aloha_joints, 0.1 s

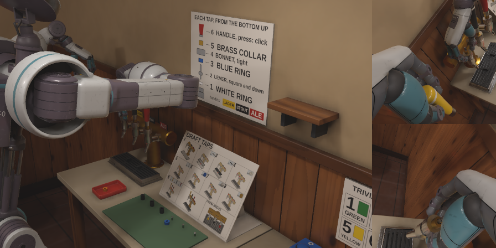R joints 93 6 -92 87 64 -55 30, 630 309 250, -3 -4 -100, 53 85 -5, 31, tips 17 32 153, 35 82 155, 9 85 155. L joints 27 70 8 101 93 -84 -31, 575 544 408, 0 1 -100, -73 68 0, 20, tips 22 -34 153, 34 -75 155, 9 -74 154. Torso joints 542. Camera -506 -1230 947, 66 65 -37, 70 -71 0
[0.474, 1.226, 0.140, 1.766, 1.631, -1.460, -0.539, 0.17, 0.022, -0.034, 0.153, 0.034, -0.075, 0.155, 0.009, -0.074, 0.154, 1.628, 0.098, -1.614, 1.526, 1.120, -0.969, 0.523, 0.26, 0.017, 0.032, 0.153, 0.035, 0.082, 0.155, 0.009, 0.085, 0.155, 0.542]

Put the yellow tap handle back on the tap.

[0.475, 1.226, 0.139, 1.768, 1.631, -1.460, -0.537, 0.04, 0.026, -0.056, 0.147, 0.031, -0.060, 0.149, 0.009, -0.067, 0.151, 1.628, 0.099, -1.610, 1.519, 1.149, -0.959, 0.470, 0.28, 0.018, 0.031, 0.153, 0.035, 0.084, 0.155, 0.009, 0.086, 0.155, 0.542]
